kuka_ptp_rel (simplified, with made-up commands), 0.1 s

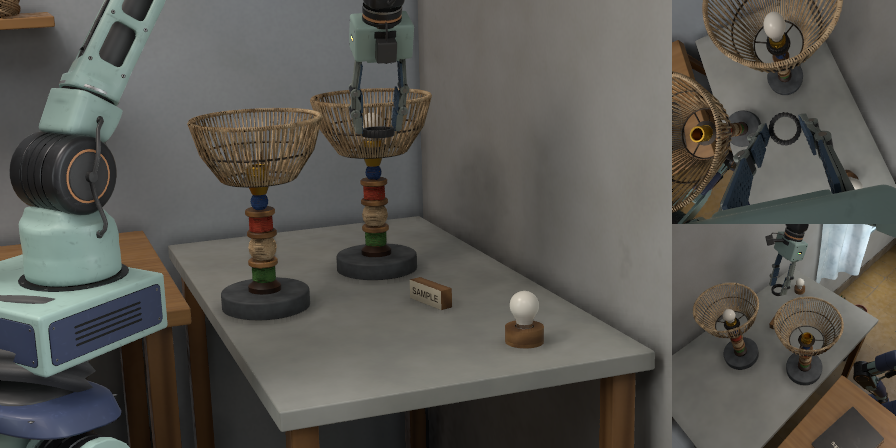R joints 3 29 -28 76 35 73 -81, 608 -129 1067, 26 25 -93, 70 -71 0, 53. Torso joints 296. Base. Camera -962 -1171 1350, 79 57 -24, 58 -81 -4

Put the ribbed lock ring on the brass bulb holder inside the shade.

PTP_REL {A1 -0.98, A2 -2.48, A3 0.60, A4 0.95, A5 -1.36, A6 1.35, A7 -1.43}
GRIP(43.8)
